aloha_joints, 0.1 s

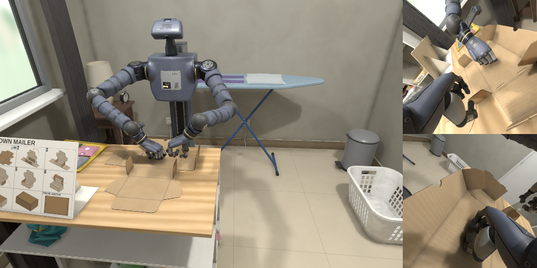R joints 77 28 -102 86 107 -41 -46, 509 -13 -4, 1 1 -100, 0 100 1, 3, tips 17 33 104, 19 59 105, 6 43 72, -10 40 65, -21 39 58. L joints 60 26 -45 66 85 -82 -68, 627 130 92, 12 -4 -99, 4 100 -4, 7, tips 18 -31 106, 18 -63 108, 7 -43 74, -10 -40 66, -22 -39 59. Torso joints 621. Base. Camera 1597 385 745, -87 -12 -47, -12 99 -3
[1.047, 0.446, -0.784, 1.149, 1.488, -1.431, -1.185, 0.08, 0.018, -0.031, 0.106, 0.018, -0.063, 0.108, 0.007, -0.043, 0.074, -0.010, -0.040, 0.066, -0.022, -0.039, 0.059, 1.352, 0.492, -1.785, 1.497, 1.865, -0.709, -0.800, 0.03, 0.017, 0.033, 0.104, 0.019, 0.059, 0.105, 0.006, 0.043, 0.072, -0.010, 0.040, 0.065, -0.021, 0.039, 0.058, 0.621, 0.000, 0.000, 0.000]

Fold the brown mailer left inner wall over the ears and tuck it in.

[1.080, 0.370, -0.812, 1.037, 1.424, -1.371, -1.241, 0.08, 0.018, -0.031, 0.106, 0.018, -0.063, 0.108, 0.007, -0.043, 0.074, -0.010, -0.040, 0.066, -0.021, -0.039, 0.059, 1.339, 0.485, -1.791, 1.483, 1.862, -0.708, -0.808, 0.07, 0.018, 0.032, 0.106, 0.018, 0.062, 0.107, 0.006, 0.043, 0.072, -0.010, 0.040, 0.064, -0.021, 0.039, 0.059, 0.621, 0.000, 0.000, 0.000]
